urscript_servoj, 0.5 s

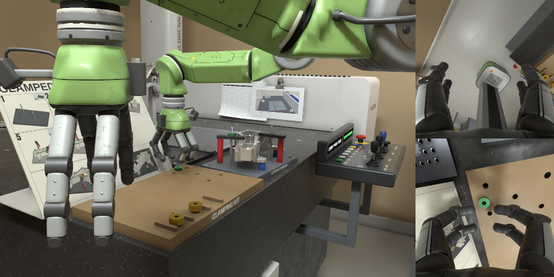R joints -5 39 12 37 147 106 -13, 642 -147 897, 0 0 -100, -96 27 0, 29, tips 18 -22 131, 18 23 131, -18 22 130, -18 -22 130. L joints 31 -26 85 52 123 144 -148, 415 397 1025, 0 0 -100, 49 -87 0, 126, tips 18 74 147, 18 -74 147, -18 -74 147, -18 74 147. Torso joints 823. Base. Camera 174 664 1157, 40 -89 -20, -91 -42 2
servoj([-0.0895, 0.6726, 0.2056, 0.6534, 2.5574, 1.8477, -0.2245]) # right
rq_move(196) # right
set_thumb([0.018, -0.022, 0.131]) # right
set_index([0.018, 0.023, 0.131]) # right
set_middle([-0.018, 0.022, 0.130]) # right
set_ring([-0.018, -0.022, 0.130]) # right
servoj([0.5404, -0.4578, 1.4875, 0.9047, 2.1542, 2.5051, -2.5821]) # left
rq_move(0) # left
set_thumb([0.018, 0.074, 0.147]) # left
set_index([0.018, -0.074, 0.147]) # left
set_middle([-0.018, -0.074, 0.147]) # left
set_ring([-0.018, 0.074, 0.147]) # left
set_torso([0.823])
set_base([0.000, 0.000, 0.0000])

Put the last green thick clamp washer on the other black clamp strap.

servoj([-0.0877, 0.7280, 0.1245, 0.5984, 2.6080, 1.7378, -0.1757]) # right
set_thumb([0.018, -0.023, 0.131]) # right
set_index([0.018, 0.022, 0.130]) # right
set_base([0.000, 0.000, 0.0001])
